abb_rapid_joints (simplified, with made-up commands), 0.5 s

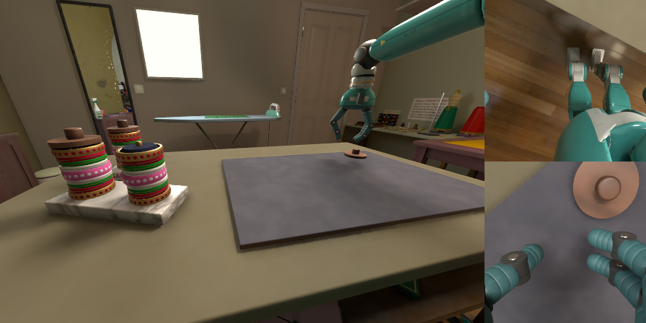R joints 66 100 -62 66 -72 79 -50, 429 -651 87, 2 1 -100, -83 -56 -2, 36, tips 0 -27 145, 12 26 147, -12 26 146. L joints 105 68 -37 124 -57 115 0, 328 179 304, 0 0 -100, 0 -100 0, 126, tips 0 75 145, 12 -74 147, -12 -74 147. Torso joints 436. Base. Head -34 20. Camera 181 -52 194, 78 -53 -34, -56 -83 0
T_ROB_R: MoveAbsJ [66.1,99.8,-62.0,66.0,-71.7,78.6,-50.5], v10, fine, tool0;
T_ROB_R: g_MoveTo 36.0;
T_ROB_R: Set_thumb [0.0,-27.0,145.0];
T_ROB_R: Set_index [11.5,26.3,146.5];
T_ROB_R: Set_middle [-11.5,25.9,146.5];
T_ROB_L: MoveAbsJ [104.8,68.4,-36.6,124.3,-57.1,115.1,0.3], v10, fine, tool0;
T_ROB_L: g_MoveTo 126.1;
T_ROB_L: Set_thumb [0.0,75.1,145.4];
T_ROB_L: Set_index [11.5,-74.0,146.6];
T_ROB_L: Set_middle [-11.5,-74.0,146.6];
Set_torso [436.3];
Set_base [0.0,0.0,0.0];
Set_head [-34.1,20.1];

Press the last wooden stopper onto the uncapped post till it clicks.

T_ROB_R: MoveAbsJ [67.5,95.5,-67.6,49.5,-68.6,78.3,-63.9], v150, fine, tool0;
T_ROB_R: g_MoveTo 35.9;
T_ROB_R: Set_thumb [0.0,-27.1,145.0];
T_ROB_R: Set_index [11.5,26.7,146.5];
T_ROB_R: Set_middle [-11.5,26.0,146.4];
T_ROB_L: MoveAbsJ [104.9,68.4,-36.5,124.3,-57.0,115.2,0.3], v10, fine, tool0;
Set_base [0.0,0.1,0.0];
Set_head [-33.9,20.0];
